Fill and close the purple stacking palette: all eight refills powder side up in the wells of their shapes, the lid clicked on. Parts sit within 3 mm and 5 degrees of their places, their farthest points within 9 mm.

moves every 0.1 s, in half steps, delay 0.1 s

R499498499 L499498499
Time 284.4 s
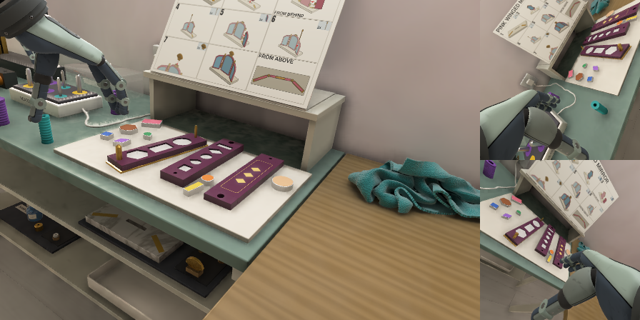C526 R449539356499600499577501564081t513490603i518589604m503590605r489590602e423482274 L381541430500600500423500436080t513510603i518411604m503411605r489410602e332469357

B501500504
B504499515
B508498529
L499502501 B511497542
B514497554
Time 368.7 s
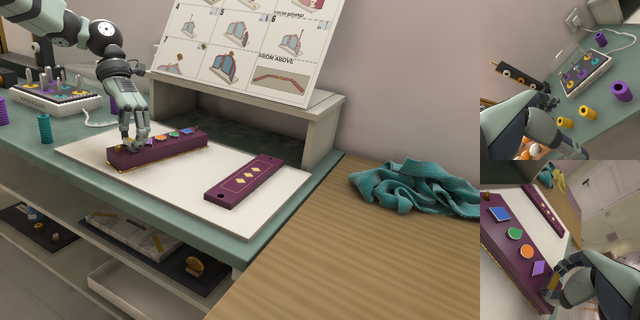C526 R451569404493599487571495430033t513516605i520562605m505562605r492536547e398492375 L327542453500600500466500406080t513510603i518411604m503411605r489410602e321469365

hold
hold
hold
R500500497
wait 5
R501500499
hold
hold
R500498497
hold
R500500497499500501500
R500502500497500500500
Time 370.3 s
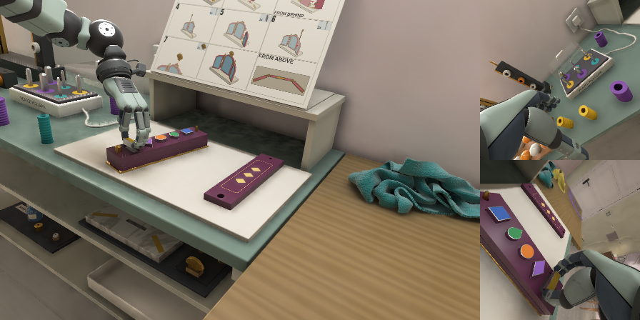C526 R451569404493599487571496430033t513516605i520562605m505562605r492536547e398492375 L327541453500600500466500406080t513510603i518411604m503411605r489410602e321469365

R500504500497500500500
R500506500
R500506500
R500502503
R500500500508500497500
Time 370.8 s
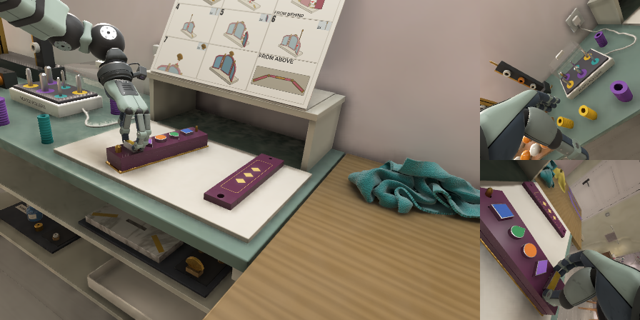C526 R451571405493599485571495430033t513516605i520562605m505562605r492536547e398494376 L327542453500600500466500406080t513510603i518411604m503411605r489410602e321469365

R498502493522500490500
R497502492525500490500
R497502495514500494500
hold
hold
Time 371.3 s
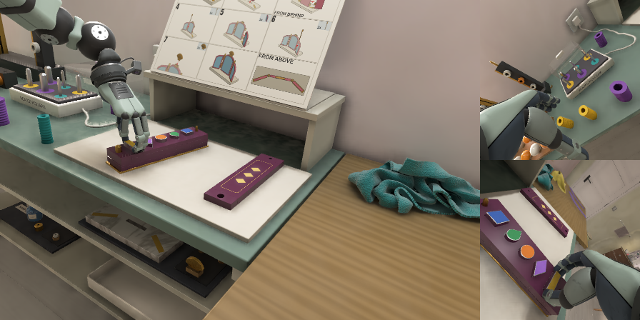C526 R451571404499600499571500429033t512516605i520562605m505562605r492536547e402487370 L327541453500600500466500406080t513510603i518411604m503411605r489410602e321469365

hold
hold
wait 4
Rt501507499i500496499m500496499
Rt500501500i500499500m500499500
Rt500499500i500501500m500501500
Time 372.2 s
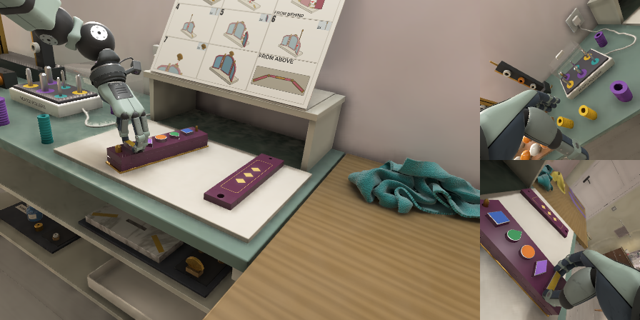C526 R451571405499600499571500429034t513516605i520562605m506562605r492536547e401488370 L327541453500600500466500406080t513510603i518411604m503411605r489410602e321469365

hold
Rt500499500i500501500m500501500
Ri500502500m500502500
R500500497t500496500i500506500m500505500
R500498497i500507500m500506500r500499504
R500490497i500506500m500506500r500498505
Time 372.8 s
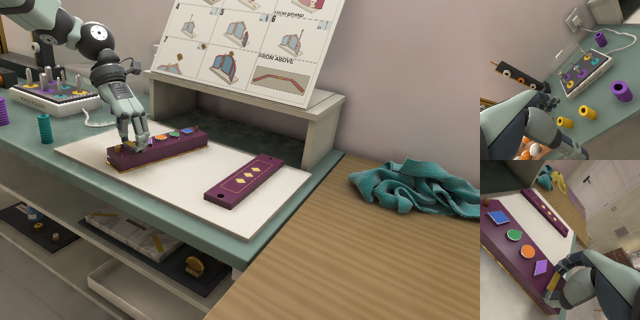C526 R451571405499600499571500429039t512513605i520565605m505565605r492536547e401488370 L327542453500600500466500406080t513510603i518411604m503411605r489410602e321469365

R503482497i500502500m500502500r500498506
R511478497500498500500i500499500m500499500r500499505
R525480496t500498500i500501500m500501500
R552488490500494500500t500495500i500504500m500504500r500500502
R576496484500490500500t500491500i500508500m500508500
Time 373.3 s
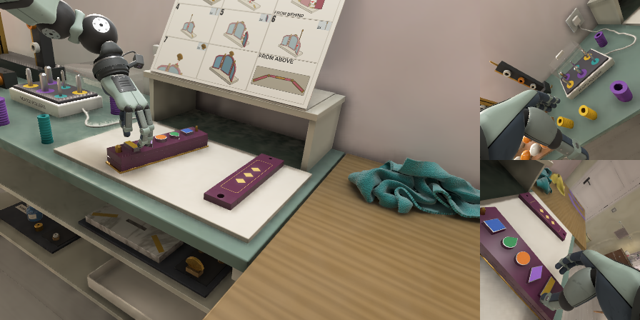C526 R453568404499600498572500430046t512510605i520569605m506569605r492534554e401487369 L327541453500600500466500406080t513510603i518411604m503411605r489410602e321469365

R598500480503490500500t500490500i500509500m500509500r500500501
R615500479503488500500i500506500
R622498477501486499500
R621500479501486499500
R615506479501486499500
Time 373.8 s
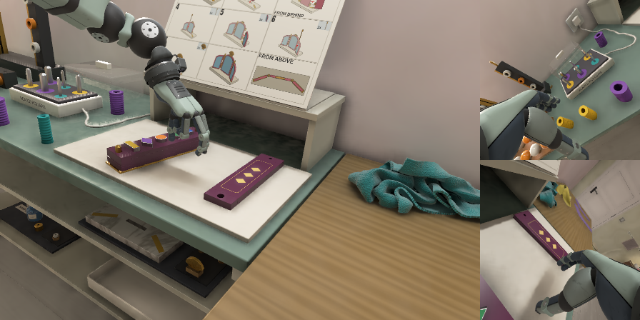C526 R481567399499600499579500438068t512499605i520579605m506579605r492534555e415489369 L327541453500600500466500406080t513510603i518411604m503411605r489410602e321469365

R604512480501488499500
R581522484501490499500
R559530488501492499500
R534524492
R511514497
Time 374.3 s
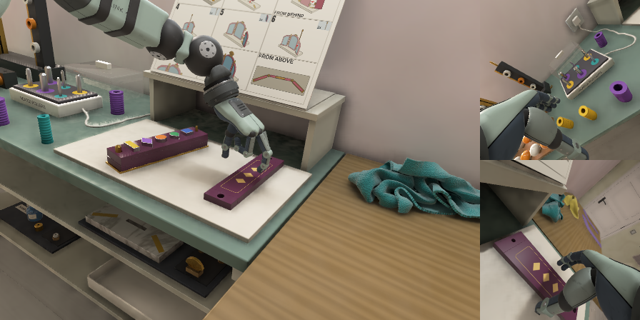C526 R507572394499600500585501447068t512499605i520579605m506579605r492534555e431497369 L327541453500600500466500406080t513510603i518411604m503411605r489410602e321469365

R500506497
hold
hold
hold
hold
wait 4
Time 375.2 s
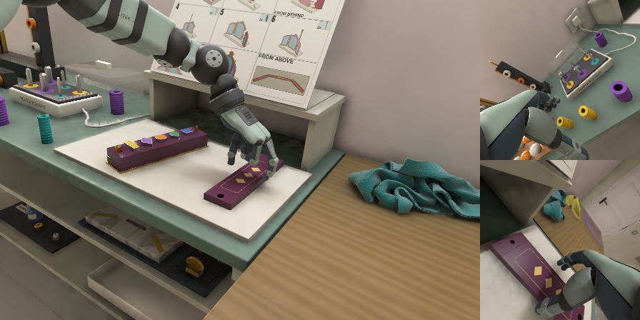C526 R509575394499600500585501447068t512499605i520579605m506579605r492534555e432498369 L327541453500600500466500406080t513510603i518411604m503411605r489410602e321469365

R497498500
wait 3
R499504499
R499510499501500501500
R499516499
R499518499t500501500i500499500m500498500
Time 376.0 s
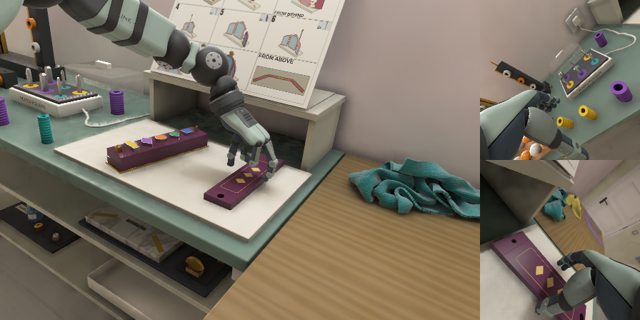C526 R509575394499600500585501447068t512499605i520579605m506579605r492534555e433499369 L327541453500600500466500406080t513510603i518411604m503411605r489410602e321469365

R499512499t500504500i500496500m500496500
R499506499t500506500i500494500m500494500
Rt500508500i500492500m500492500
Rt500509500i500490500m500491500
Rt500510500i500489500m500489500
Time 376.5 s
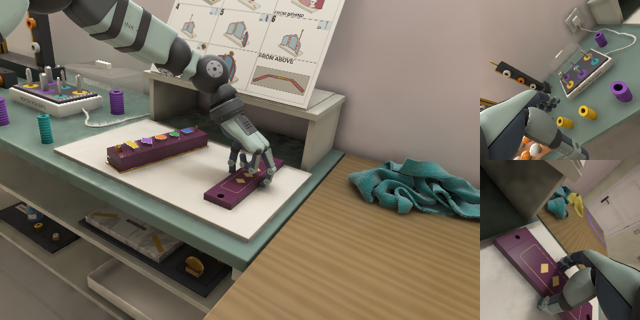C526 R509579394498600500585501447057t512504605i520573605m506573605r492534555e434500369 L327541453500600500466500406080t513510603i518411604m503411605r489410602e321469365

Rt500506500i500498500m500498500
Rt502522497i499492499m499492498r500500498
Rt503537492i498485498m499485496
Rt503540489i498481497m499481494r500500497
Rt503541488i499478496m500478494
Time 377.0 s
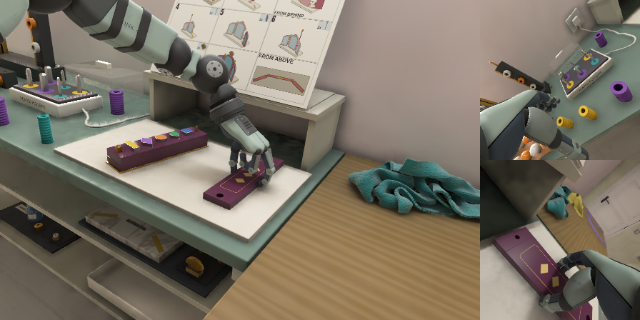C526 R509579394499600500585501447050t513508605i520571605m505570605r492534554e434500369 L327541453500600500466500406080t513510603i518411604m503411605r489410602e321469365

R499492499t503540488i499478496r500500498
R496484499r500500498
R487472502r500500498
R476462508500502500500
R457452518500506500500r500500498
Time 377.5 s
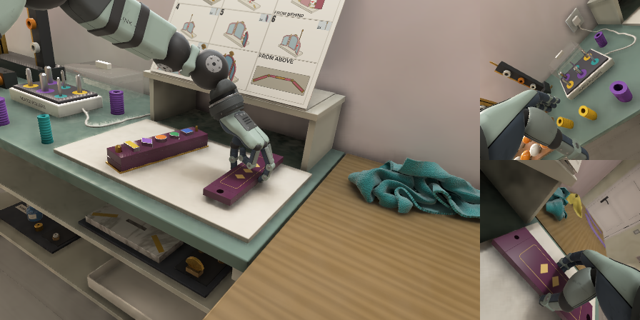C526 R508576395499600501585502447050t513508605i520570605m506570605r492534551e433498369 L327541453500600500466500406080t513510603i518411604m503411605r489410602e321469365

R438448528500508500500
R418452534499512499500
R405462541499514499500r500501498
R401476545500514500500
R402490544499514501500
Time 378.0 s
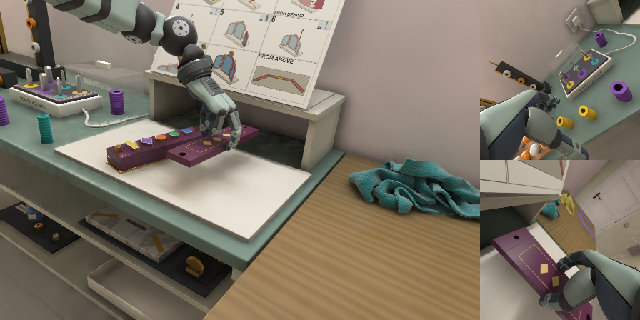C526 R493565402499600500581501441050t513508605i520570605m506570605r492534549e419493372 L327541453500600500466500406080t513510603i518411604m503411605r489410602e321469365

R406500542499512501500
R414506539500512500500r500501499
R431510529500510500500
R450514520500506500500
R472510510 L500498497
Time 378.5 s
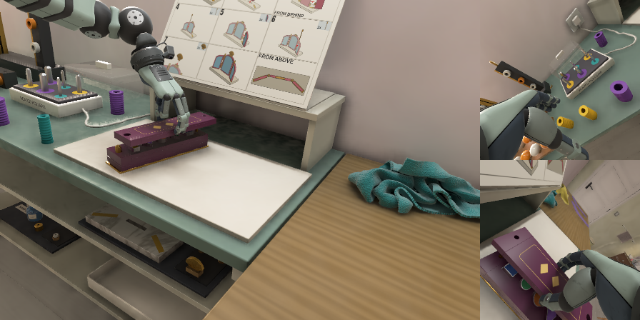C526 R466564415500600500572500431050t513508605i520570605m506570605r492536547e406496377 L327542453500600500466500406080t513510603i518411604m503411605r489410602e321469365

R489506503
hold
hold
R500500497500502500500
hold
